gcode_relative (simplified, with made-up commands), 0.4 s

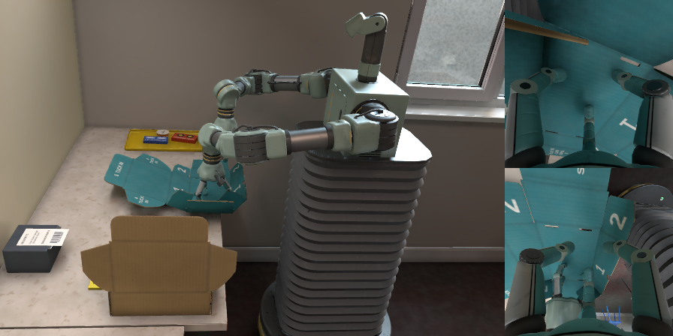R 450 -165 883, -1 14 -99, -91 42 7, 49, tips 0 -33 146, 28 16 146, -28 16 147. L 502 6 797, 0 0 -100, 65 76 0, 75, tips 0 46 146, 40 -22 145, -39 -22 146. Base. Camera 547 1366 1627, -12 -88 -46, -99 9 8

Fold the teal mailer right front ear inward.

T1 G91 G1 X-35.7 Y-18.4 Z-7.7 A4.8 B1.9 C-14.7 S50.2
T2 G91 G1 X0.0 Y0.0 Z0.0 A0.0 B0.0 C0.0 S78.8
T2 M100 (index) 0.1 -1.0 0.5
T2 M100 (middle) -0.9 -0.9 0.9
